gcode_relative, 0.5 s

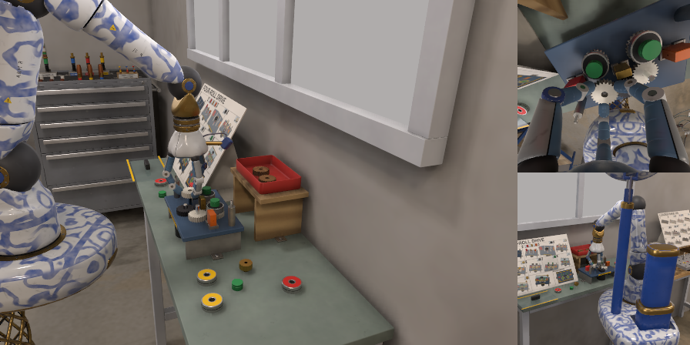R 394 139 103, 1 0 -100, -45 -90 0, 33, tips 0 -23 146, 22 13 146, -21 13 146. Base. Camera 567 -746 502, -1 93 -37, 100 2 2

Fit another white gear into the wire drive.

G91 G1 X-0.2 Y0.0 Z-16.5 A0.0 B0.0 C0.0 S18.4
